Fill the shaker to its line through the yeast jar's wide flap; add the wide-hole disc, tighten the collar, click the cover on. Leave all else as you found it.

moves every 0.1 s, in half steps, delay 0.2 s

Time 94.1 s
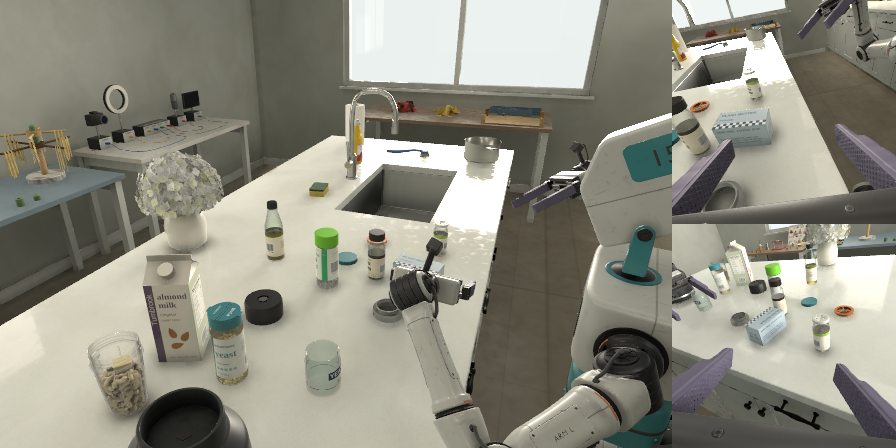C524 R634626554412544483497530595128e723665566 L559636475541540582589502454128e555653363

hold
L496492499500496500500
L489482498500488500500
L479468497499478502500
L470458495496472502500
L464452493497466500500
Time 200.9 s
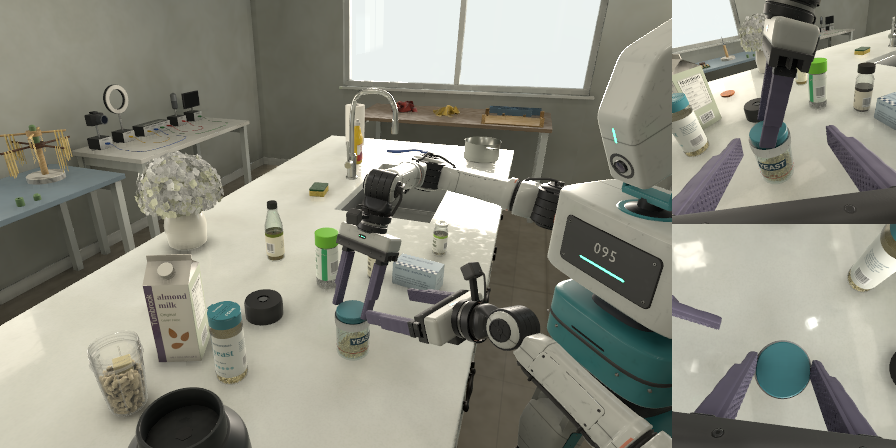C524 R506640448476594475427500568067e557591531 L525630440440534573577500564106e606625330

R500508500
R500514500
R500516500
R500516500500500500531
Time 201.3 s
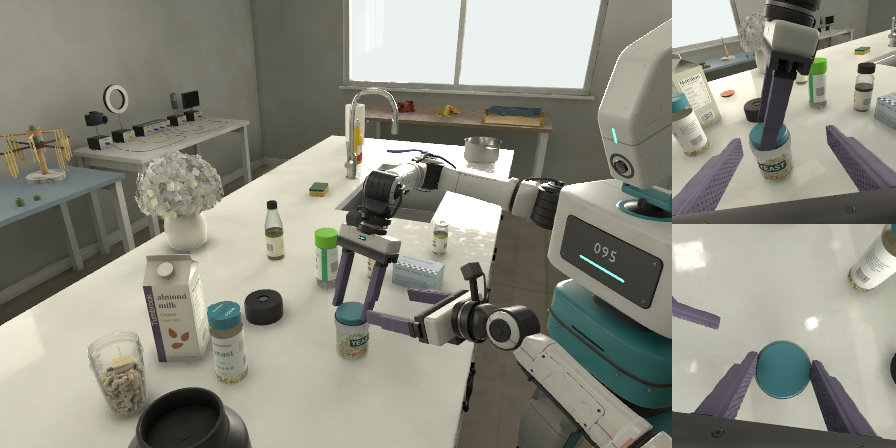C524 R506641448476594475427500568067e557591531 L525630440440534573577500564106e606625330

R500510500
hold
hold
R502498501
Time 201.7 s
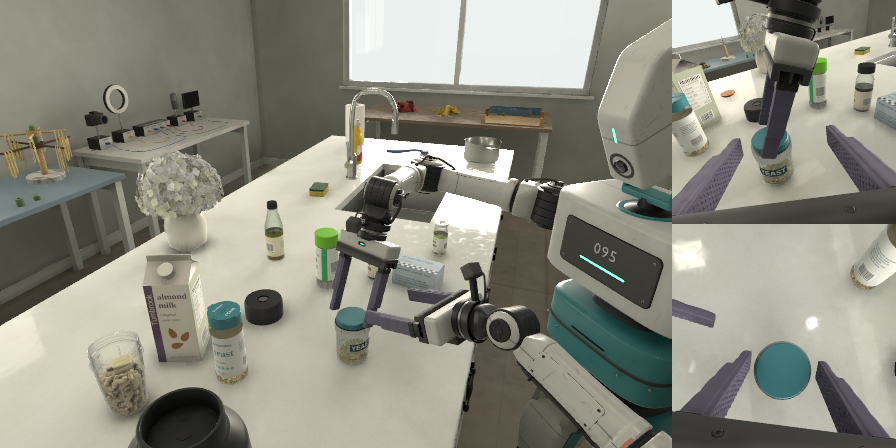C524 R506644448476594475427500568093e557593531 L525630440440534573577500564106e606625330

R503482503e503486503
R506460505
R511438509
R518422516
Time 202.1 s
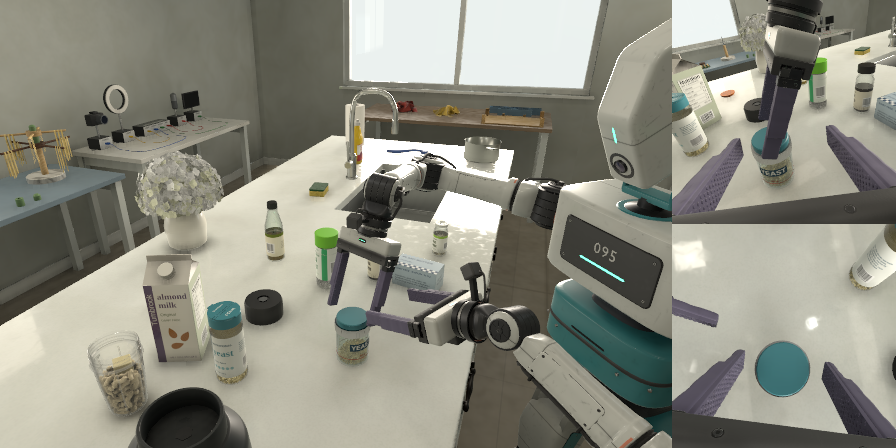C524 R507641449476594475427500568098e558591531 L525630440440534573577500564106e606625330

R530416526500498500500
R542420536500494500500
R550424543501494498500
R552432544501494498500
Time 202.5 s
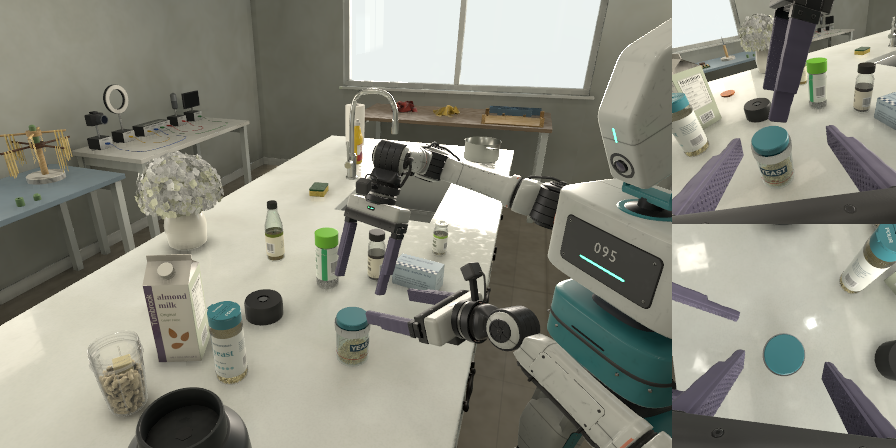C524 R512624453476593474426500567098e560586533 L525630439440534573577500564106e606625330

R541450535
R527468523501498498500
R514484512501498498500
hold
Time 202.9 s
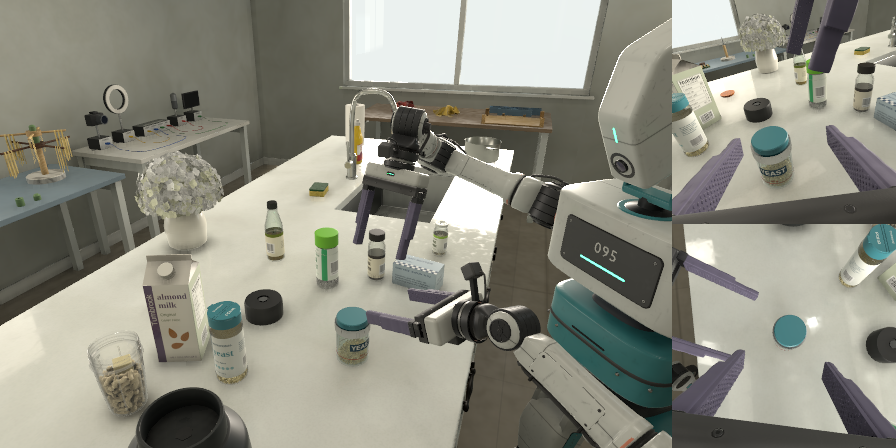C524 R522611462477594474424499565098e565582540 L525630440440534573577500564106e606625330

hold
hold
hold
hold
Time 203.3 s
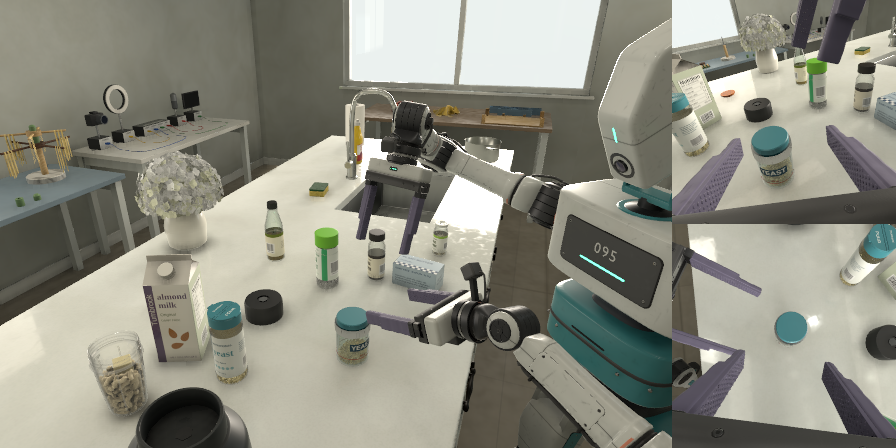C524 R523609463477594474423500564098e566581541 L525630440440534573577500564106e606625330

hold
hold
hold
hold
